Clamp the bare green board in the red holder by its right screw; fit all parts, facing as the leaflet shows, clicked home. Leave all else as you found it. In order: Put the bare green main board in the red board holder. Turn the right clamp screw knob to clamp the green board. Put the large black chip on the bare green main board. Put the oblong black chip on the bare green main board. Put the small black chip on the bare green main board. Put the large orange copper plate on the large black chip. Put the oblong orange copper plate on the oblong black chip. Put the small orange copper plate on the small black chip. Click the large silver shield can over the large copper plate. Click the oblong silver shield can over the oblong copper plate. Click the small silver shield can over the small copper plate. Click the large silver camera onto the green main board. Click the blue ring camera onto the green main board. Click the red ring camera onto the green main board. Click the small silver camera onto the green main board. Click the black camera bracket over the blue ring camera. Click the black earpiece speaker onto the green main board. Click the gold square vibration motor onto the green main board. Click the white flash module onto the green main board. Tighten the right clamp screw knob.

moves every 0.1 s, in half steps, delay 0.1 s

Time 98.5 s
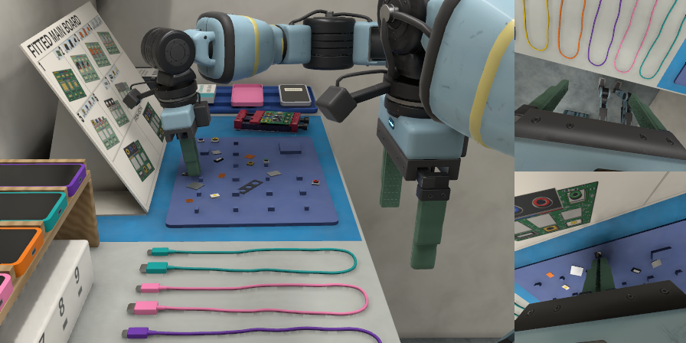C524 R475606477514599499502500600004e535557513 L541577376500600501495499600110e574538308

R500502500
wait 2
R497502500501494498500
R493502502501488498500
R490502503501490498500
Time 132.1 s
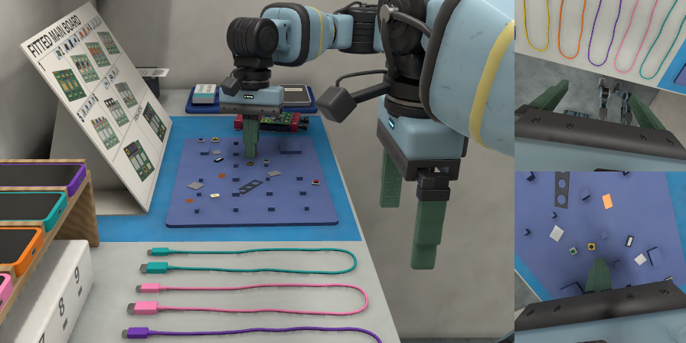C524 R499606497498599487401500516000e557559557 L542577376500600501495499600110e574538308

R504502514500474500500e503500502
R503502512498482499500e503500502
R502502514e505496507
R499502514e505496507
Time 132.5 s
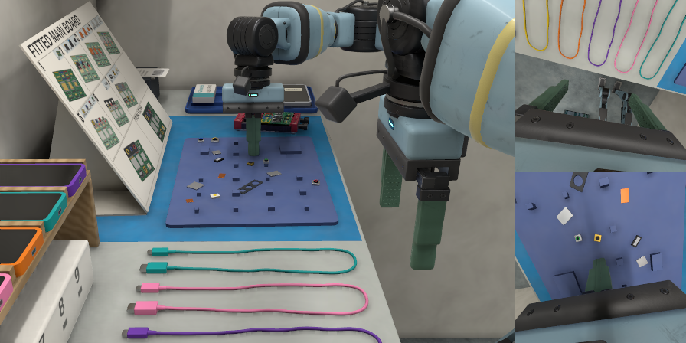C524 R501606500500599487400500496000e559558558 L542577376500600501495499600110e574538308

R500502516e506504505
R499502514e506502505
R499502514
R500502513
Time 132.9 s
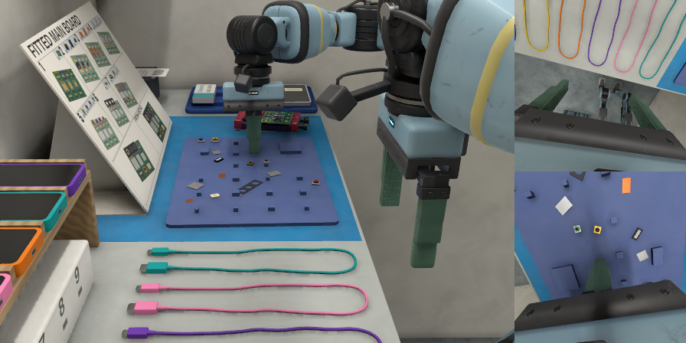C524 R501606503501599486400500495000e560558559 L541577376499600501495499600110e574538308

R500502513
R499502514
R499502514
R500502513
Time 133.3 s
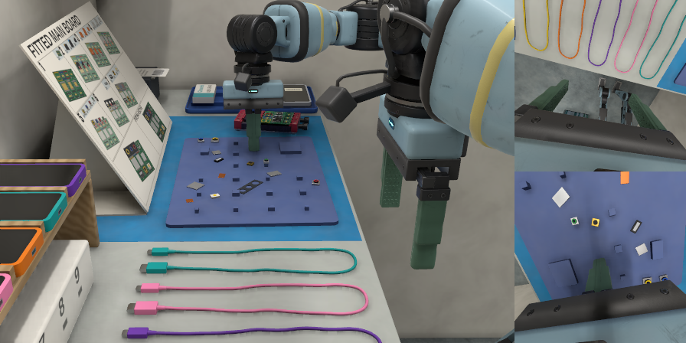C524 R500606506501599486400500495000e561558560 L542577376500600501495499600110e574538308

R500502513
R498502512
R498502512
R499502514
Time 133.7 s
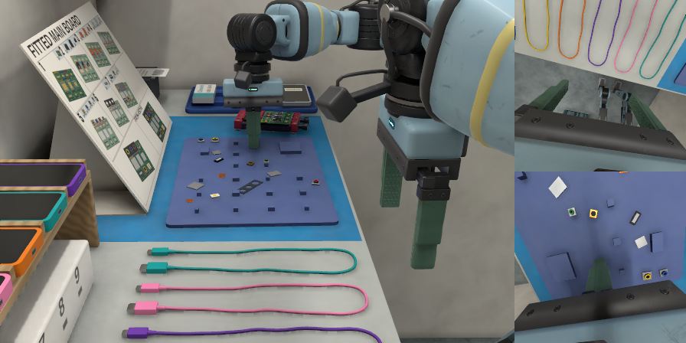C524 R500606509501599487400500495000e562558561 L542577376500600501495499600110e574538308

R499502514
R499502514
R500502513
R500502513
